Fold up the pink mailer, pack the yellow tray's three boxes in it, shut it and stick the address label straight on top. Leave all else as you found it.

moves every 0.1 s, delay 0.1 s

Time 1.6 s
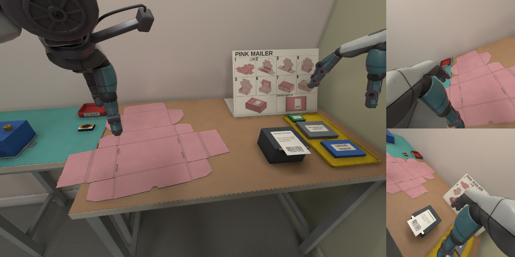C537 R601553359500600499450501587119t521486652i530630654m506630655e666575273 L452556336500600500551499414119t522514652i530370654m506370654e369516251 E470537

hold
B499501496
B498505487
B496510474
B494516461
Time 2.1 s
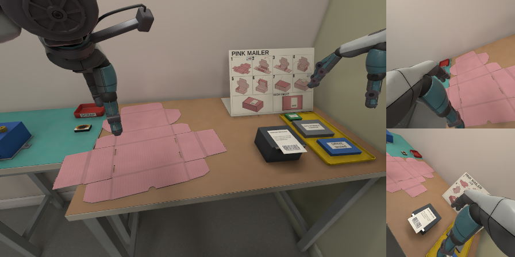C537 R601554359500600499450501587119t521486652i530630654m506630655e666574275 L452556336500600499551499414119t522514652i530370654m506370654e368516250 E470537

B493520450
B492524441
B491527434
B491529429
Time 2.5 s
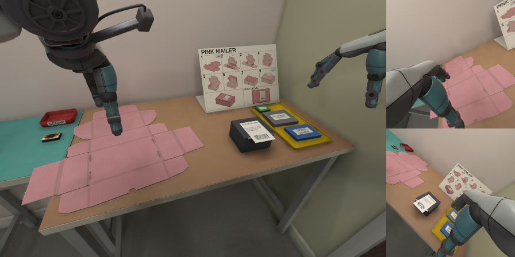C537 R601554359500600499450501587119t521486652i530630654m506630655e665575278 L452556336500600499551499414119t522514652i530370654m506370654e368516249 E470537

B490529426
B490529425
B490529427
B491528431
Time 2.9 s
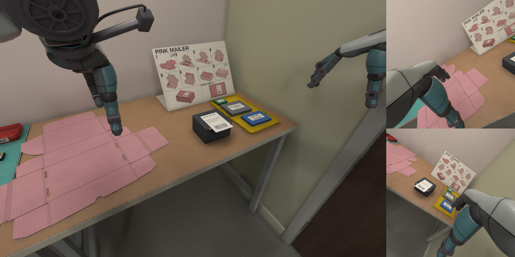C537 R601553359500600499450500587119t521486652i530630654m506630655e665575279 L452556336500600499551499414119t522514652i530370654m506370654e368516249 E470537

B492525438
B493521446
B494517456
B495513467
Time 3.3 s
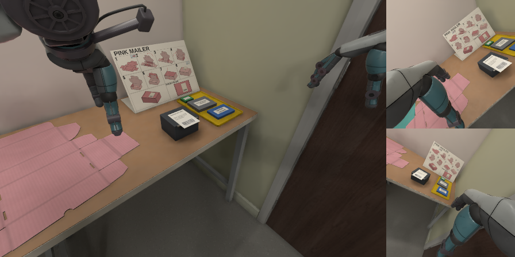C537 R601553359500600499450500587119t521486652i530630654m506630655e665575276 L452556336500600499551499414119t522514652i530370654m506370654e369516250 E470537

B497508480
hold
hold
hold
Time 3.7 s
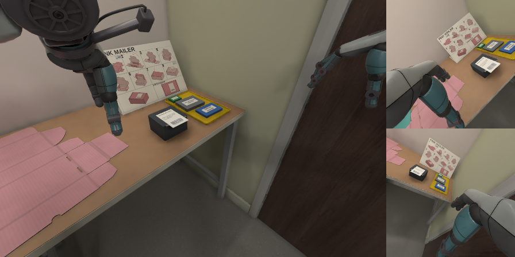C537 R601553359500600499450500587119t521486652i530630654m506630655e666575273 L452556336500600499551499414119t522514652i530370654m506370654e369516252 E470537

hold
hold
hold
hold
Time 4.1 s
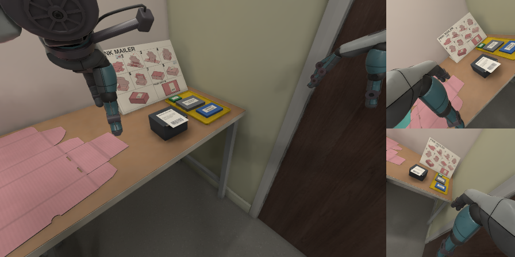C537 R601553359500600499450501587119t521486652i530630654m506630655e666575273 L452556336500600499551499414119t522514652i530370654m506370654e369516252 E470537

hold
hold
R500496500e499500502 L500496500e501507502
R500491499e497498505 L500490499e501511505
R500486500e496494506 L500485500e502508506
